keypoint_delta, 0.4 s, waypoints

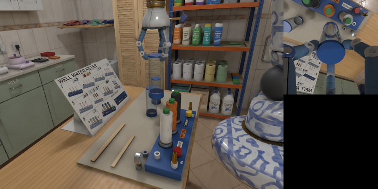R 44 132 620, 0 100 1, -47 0 -88, 50, tips 0 -33 146, 29 17 146, -29 16 146. Base. Camera 1308, -2 41 91, 100 4 0

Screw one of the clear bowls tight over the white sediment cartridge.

R523484440489501488513501509t500517494i478487491m521489491 B500500500
